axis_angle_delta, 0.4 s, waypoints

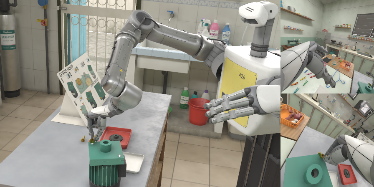R 659 -52 179, 8 -4 -100, 68 -73 8, 0, tips 17 44 134, 18 59 135, 7 49 68, -11 47 60. L 434 416 489, 53 -58 -62, -84 -43 -32, 104, tips 9 10 133, 25 -112 135, 7 -113 135, -11 -113 131. Base. Camera 855 1054 818, -29 -88 -38, -96 29 6

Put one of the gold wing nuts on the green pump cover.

right position: -0.3 0.7 0.0; rotation: -0.02 0.02 -1.00 26.6; thumb: 0.1 1.4 -0.5; index: 0.2 -1.4 -0.5; middle: 0.0 0.0 0.0; ring: 0.0 0.0 0.0
left position: 0.0 0.0 0.0; rotation: -0.53 -0.33 -0.78 0.1
base: 0.0 0.0 0.0
